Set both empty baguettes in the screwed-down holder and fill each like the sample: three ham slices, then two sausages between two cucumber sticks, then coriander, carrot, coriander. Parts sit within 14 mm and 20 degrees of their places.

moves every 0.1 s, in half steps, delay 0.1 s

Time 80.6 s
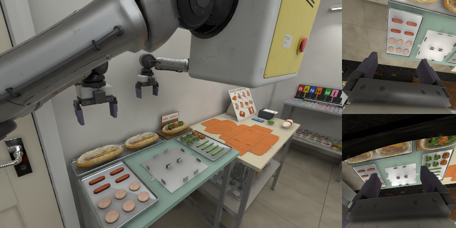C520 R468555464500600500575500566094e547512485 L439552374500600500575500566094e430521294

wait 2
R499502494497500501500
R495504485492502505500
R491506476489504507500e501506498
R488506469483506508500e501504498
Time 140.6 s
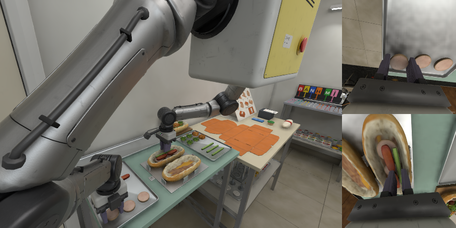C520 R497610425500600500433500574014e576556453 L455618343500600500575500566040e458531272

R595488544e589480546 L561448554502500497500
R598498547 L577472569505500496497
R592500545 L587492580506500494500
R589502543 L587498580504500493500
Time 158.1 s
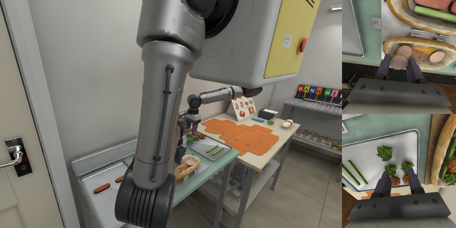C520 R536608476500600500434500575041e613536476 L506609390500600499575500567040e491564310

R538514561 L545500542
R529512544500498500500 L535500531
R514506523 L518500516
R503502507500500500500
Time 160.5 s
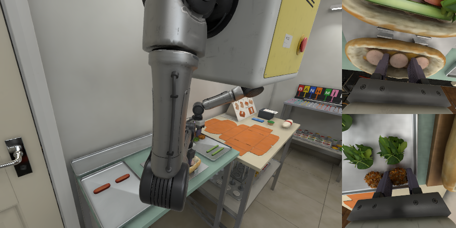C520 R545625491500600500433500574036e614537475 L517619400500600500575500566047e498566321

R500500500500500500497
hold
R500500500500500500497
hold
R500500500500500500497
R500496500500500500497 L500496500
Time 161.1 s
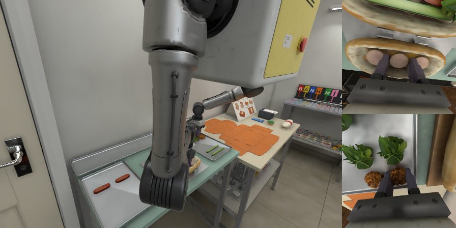C520 R545625491500600500433500574031e614537475 L517619400500600500575500566047e498566321

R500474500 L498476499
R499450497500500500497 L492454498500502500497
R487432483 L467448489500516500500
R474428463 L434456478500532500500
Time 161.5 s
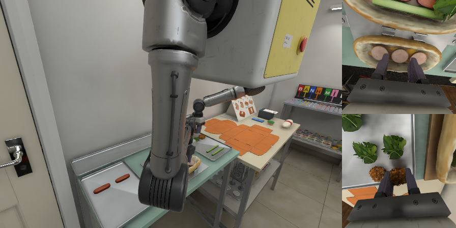C520 R545615490500600500433500574031e617534477 L514611400500600500578500563045e495566320

R460448447 L408476467498538499497e403484471
R456474438 L400492464498540499497
R456492435 L400500464500540500497
R457500436 L404500465500538500497
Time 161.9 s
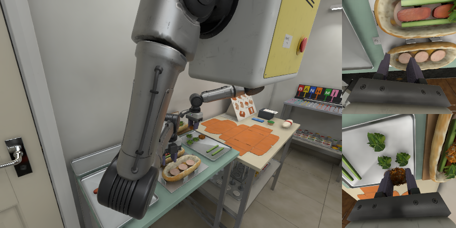C520 R537608479500600500433500574031e615534477 L496608393500600500591500541039e480563315

R456502435 L410500468500538500497
R456502435 L411500469500538500497
R456502435 L415500471500540500497
R456502435 L419502471500540500497
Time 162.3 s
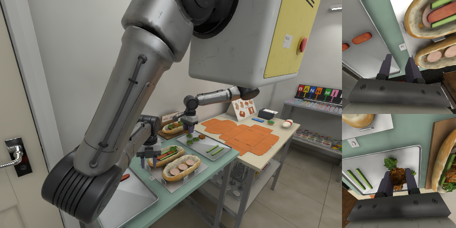C520 R527608464500600500433500574030e606542472 L475608385500600500600500510033e458553306

R456500435 L422502473500538500497
R457500436 L425500473500538500497
R457502436 L429500475500538500500
R456502435 L433502475500538500500
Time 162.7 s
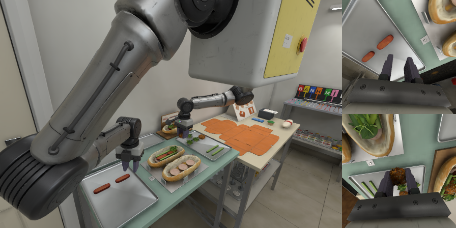C520 R518608451500600500433500574030e599547468 L461608380500600500599500484029e449545302

R456502435e450522474 L436504477500540500500
R457500436 L438504478500540500500
R457500436 L443508479500538500500
R457500436 L448508482502538501500
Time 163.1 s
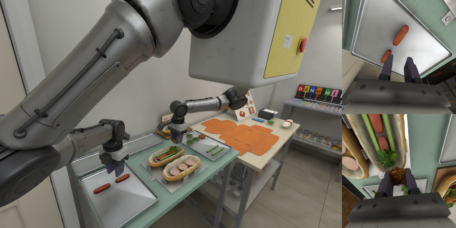C520 R509609438500600500433500574030e588552462 L447609375500600500590500456029e440536299

R458502439 L454510483500540500500
R460500443 L459508486500538500500
R467500454 L467506489500536500500
R477500465 L479506492500530500500
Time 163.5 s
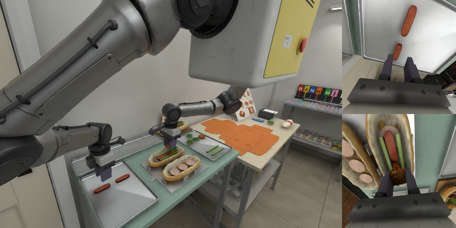C520 R500609425500600500433500574030e578556454 L437611372500600500574500433029e435531298

R488502481 L490504496500518500500
hold
R500500500
hold
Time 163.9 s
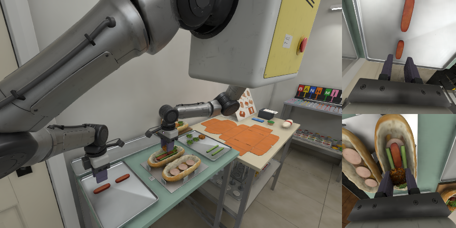C520 R498609421500600500433500574030e574557451 L435611371500600500566500425029e434529298

R500500500 L500504500
R500512500 L501528498
R500526500500502500500 L501552498
R502530501 L503558499
R500524500 L503550499
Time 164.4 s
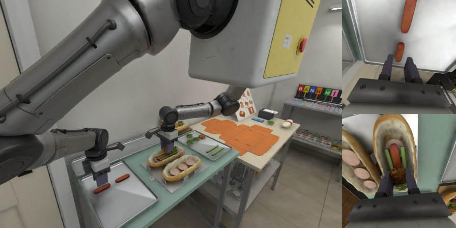C520 R498613421500600500434500575030e574557450 L435619371501600500566500425029e436533300

R500516500 L500534500
R500510500 L500520500
hold
L500502500500502500500
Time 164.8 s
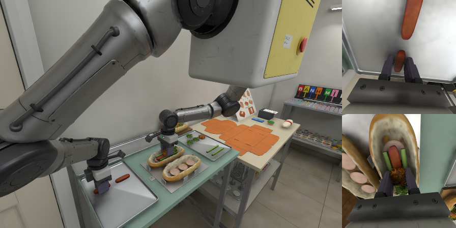C520 R498616421500600500434500575030e574558449 L436625371500600500566500425029e438536302

R500500500500500500506 L500500500500502500497
hold
hold
hold
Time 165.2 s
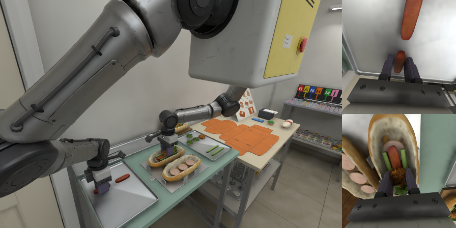C520 R498616421500600500434500575030e574558449 L436625371500600500566500425029e438536302

L500500500500500500497
L500500500500500500497
L500500500500500500497
L500500500500500500497
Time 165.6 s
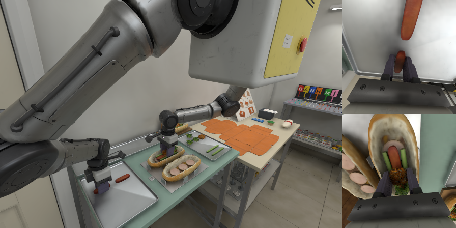C520 R498616421500600500434500575036e574558449 L436625371500600500566500425023e438536302

L500500500500500500497
L500500500500500500497
L500500500500500500497
hold
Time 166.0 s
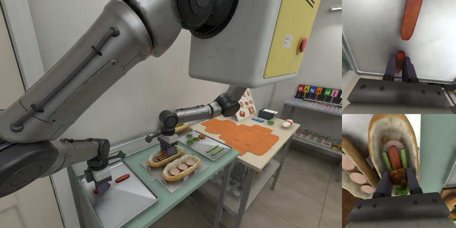C520 R498616421500600500434500575036e574558449 L436625371500600500566500425018e438536302

L500500500500500500497
L500500500500500500497
R500496500 L500494500500500500497
R501474503 L500474500500500500497
R505456510500500500503 L502450501500500500497
R522460540 L517432506
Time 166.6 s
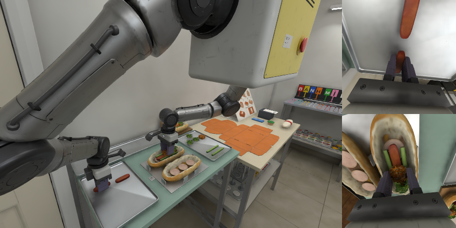C520 R498612422500600500434500575036e574557450 L436621371500600500566500425018e437534301

R542476568 L541426514500500500497
R555490590 L572448524
R555498593 L594474530
R555500590 L603492531500498500500
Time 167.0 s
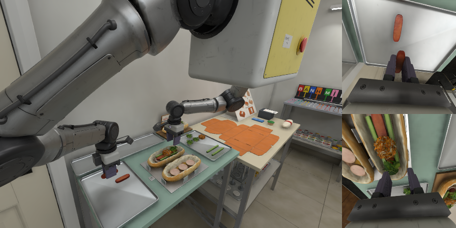C520 R508608439500600500434500575039e587552461 L449608375500600500566500424017e436533300

R552500586 L602498532
R548500582 L602502532
R546500578 L602502532
R545502575 L603502531
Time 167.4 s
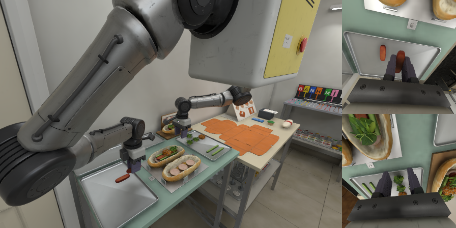C520 R518608455500600500434500575039e596547468 L468608381500600500566500425017e442541305

R543504571 L602502532
R541506567 L602502532
R538508564 L600502531
R535510557 L597502529
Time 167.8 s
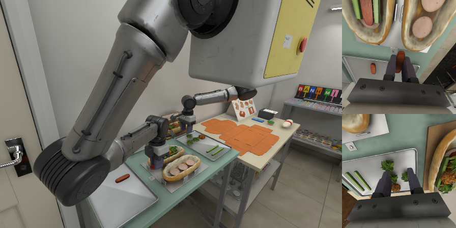C520 R527609470500600500434500575039e605541473 L490609388500600500566500425017e454552314

R530510551 L589502527
R522510540 L574500525
R516508527 L555500517
R508504514 L530500509
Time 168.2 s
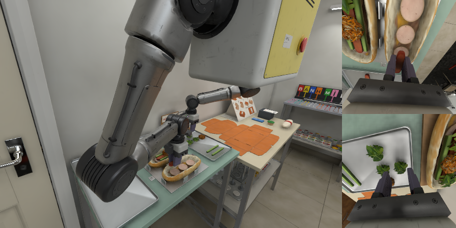C520 R533611480500600500434500575039e609538476 L508609394500600500566500425017e466560322

R502502504
hold
hold
R503526499 L500520500
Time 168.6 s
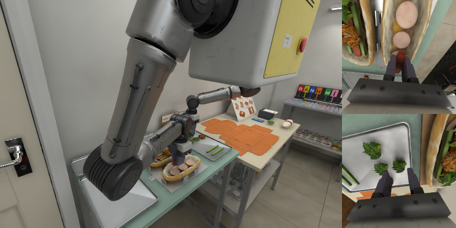C520 R533611481500600500434500575039e610537476 L510609395500600500566500425017e468561324

R503552499500498500500 L500538500
R504560498 L499542497
R503550499 L499534497
R501532503 L500524500
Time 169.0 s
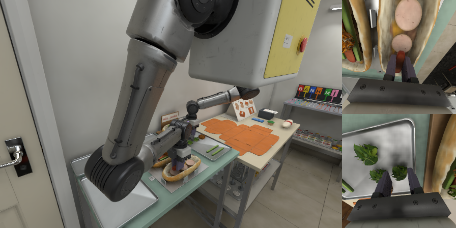C520 R534621481500600500433500574039e608540474 L510616394500600500566500425017e469561324

R499518502 L500512500
L500506500
L500502500
hold
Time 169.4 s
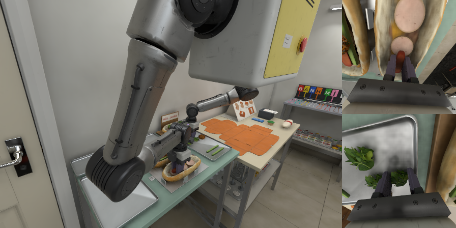C520 R534625481500600500433500574039e607542472 L510619394500600500566500425017e470562324

R500500500502500501497 L499498502500500500508
hold
R500500500500500500500 L500500500
hold
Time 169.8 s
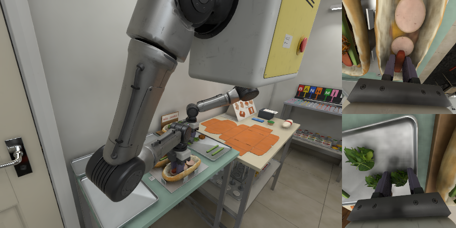C520 R534625481500600500433499574038e607542472 L510618395500600500566500425025e470562324

R500500500500500500497
R500500500
R500500500500500500497
hold
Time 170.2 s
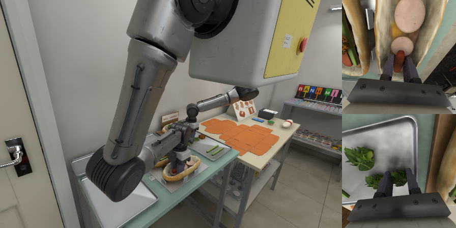C520 R534625481500600500433500574031e607542472 L510619395500600500566500425025e470562324

R500500500500500500497
hold
R500496500500500500497 L500496500
R500474500500500500497 L500474500
R499450497500500500497 L491454499500500500503
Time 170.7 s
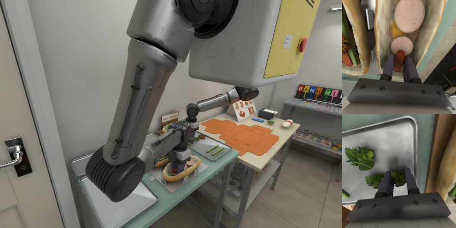C520 R534624481500600500433500574030e607542472 L510618394500600500566500425025e470562324

R487432483500500500497 L461450495
R472428462500500500497 L429458489
R454448434500500500497 L403476485
R444476416 L399492485
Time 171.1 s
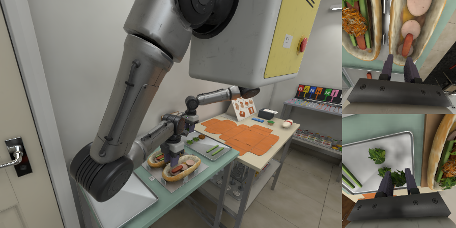C520 R530610476499600501433499574029e609539475 L500608393500600500566500425028e463559322

R440494407498500499497 L403500482
R440500407 L406500484
R439502408 L411502488
R439502408 L419502487
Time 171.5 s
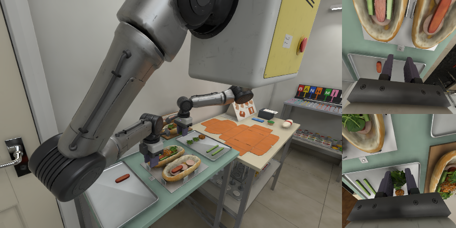C520 R516608454500600500433500574029e595548468 L477608389500600500566500425028e449549314

R439502408 L424502486
R439502408e429526459 L429506489
R439502408 L435508491
R440502411 L442510490
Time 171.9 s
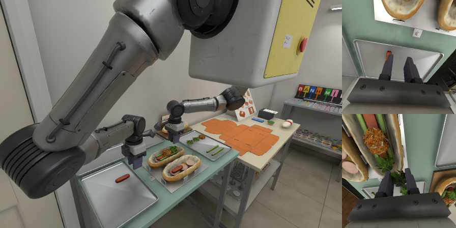C520 R504609436500600500433500574029e584552461 L463609387500600500566500425028e444544310

R441502412 L451510491
R445502417 L458510493
R457500433 L467506496
R468500450 L480504497
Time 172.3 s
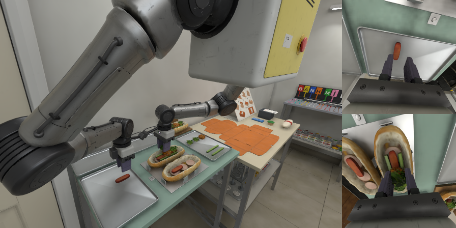C520 R492609418500600500433500574029e570557449 L453611385500600500566500425028e440541308

R484500473 L493502500
hold
hold
L500500500
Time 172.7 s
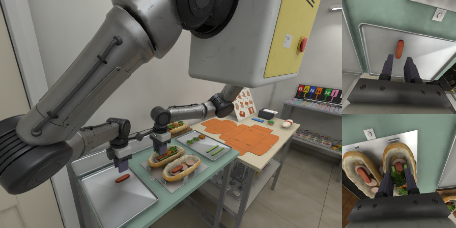C520 R489609413500600500433500574029e565557445 L451611385500600500566500425028e439540308

R500502500 L501506498
R500514500500502500500 L501528498
R499526502 L502552501500502500500
R500530500 L503558502
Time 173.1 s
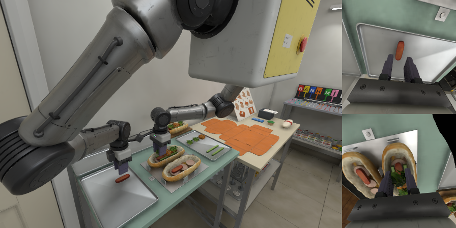C520 R489611413500600500434500575029e565557444 L451615385500600500566500425028e440541308

R500524500 L502552501
R500516500 L500534500
R500510500 L498518499
L500508500
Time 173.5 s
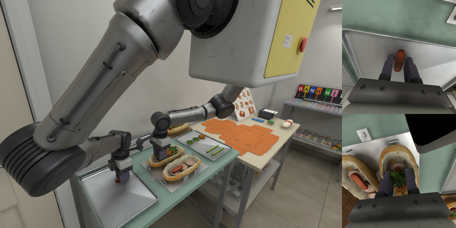C520 R489616413500600500434500575029e565558443 L452624385500600500566500425028e443544311

hold
hold
R500500500500500500507 L500498500500500500497
hold
hold
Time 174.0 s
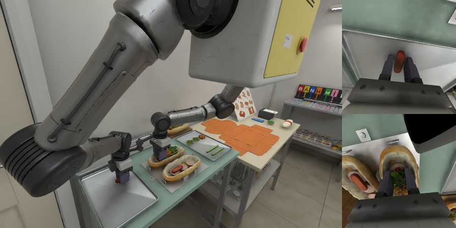C520 R489616413500600500434500575029e565558443 L452625385500600500566500425028e443545311

L500500500500500500497
L499500502500500500497
hold
L500500500500500500497
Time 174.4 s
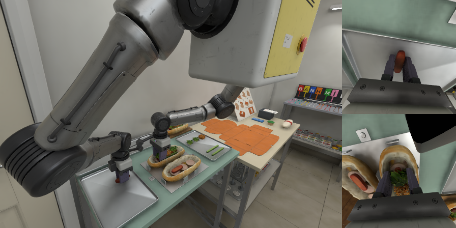C520 R489616413500600500434500575036e565558443 L452625385500600500566500425022e443545311

hold
L500500500500500500497
L500500500
R500496500 L500496500500500500497
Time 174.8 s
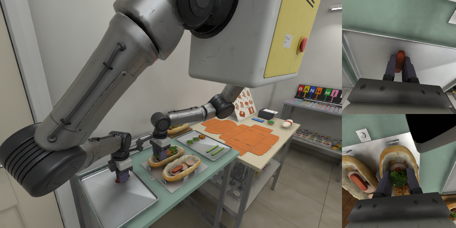C520 R489616413500600500434500575036e565558443 L452625385500600500566500425018e443545311

R502474501 L500474500
R510454506500500500497 L502450501500500500497
R540460520 L519432507500500500497
R575478535 L542426512500500500497
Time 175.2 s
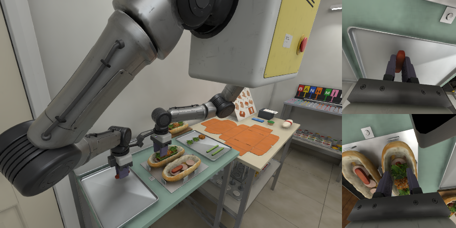C520 R492609415500600500434500575036e568558446 L453616385500600500566500425018e441542309

R599492545 L572448521500500500497
R604500548500500500497 L590474525
R602502549 L598492528498500499497
R601502546500500500497 L598500528
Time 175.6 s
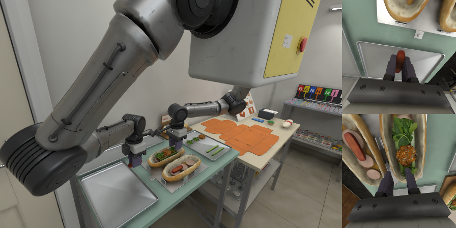C520 R511608424499600500434500575031e584557453 L467608390500600500566500425017e444545312

R597500545 L597502529
R597500545500500500497 L598502528
R595500544 L598502528
R594502542499500497497 L598502528500498500500
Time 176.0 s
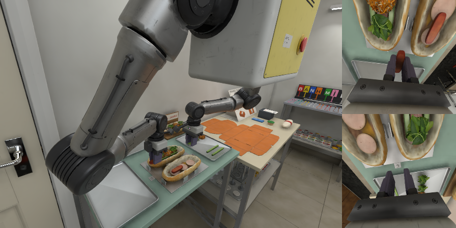C520 R534608435499600500434499575025e610548463 L491609397500600500566500425017e457556323

R591504542 L598502528
R590506541500500500500 L595502528
R585510538 L592502526
R577512536 L586500525
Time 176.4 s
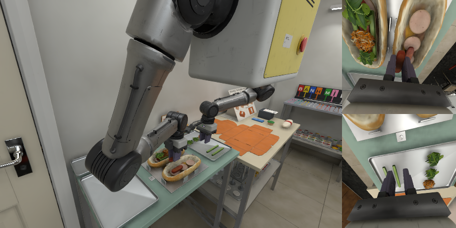C520 R551609442500600500434500575022e623540467 L509609402500600500566500425017e467561330

R562514529 L570500520
R545510523500500500497 L552500515
R523506509500500500497 L528500508
R508502502500500500497
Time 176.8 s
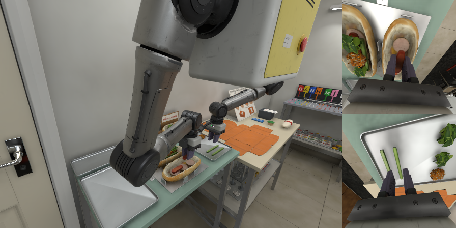C520 R564611448500600500434500575019e635530469 L523609406500600500566500425017e479564338

R498502499
hold
L500500500
hold
hold
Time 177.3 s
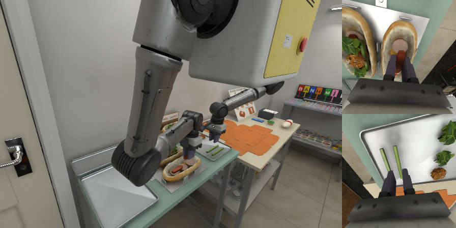C520 R564611448500600500434500575019e635530469 L523609406500600500566500425017e479564338

R502526501 L500520500
R502552501 L500538500
R503558499 L501542498
R502548501 L501534498
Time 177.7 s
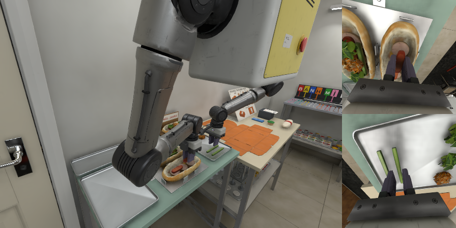C520 R564618448500600500434500575019e634533468 L523614406500600499566500425017e479565337

R502532501 L500522500
R500518500 L499512502
L500506500
R500502500
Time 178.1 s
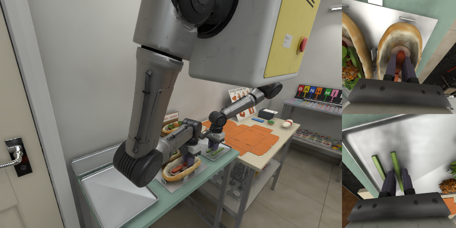C520 R564624448500600500434500575019e632536466 L523619406500600500566500425017e480565337

L500500500
R500500500500498500497 L500500500500500500508
hold
R500500500500500500500
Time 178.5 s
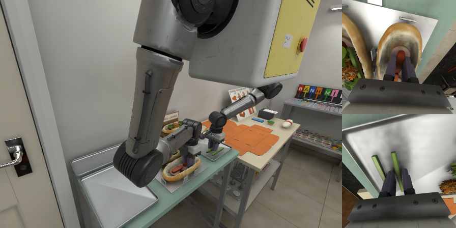C520 R564625448500600500433500574016e632536466 L523619406500600500566500425017e480565337

R500500500500500500497
hold
R500500500500500500497
hold
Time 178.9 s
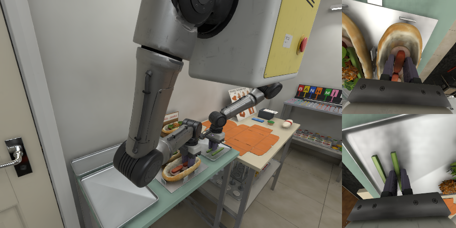C520 R564625448500600500433500574010e632536466 L523619406500600500566500425025e480565337

R500500500500500500497
hold
hold
R500496500 L500496500
R500474500 L498474499
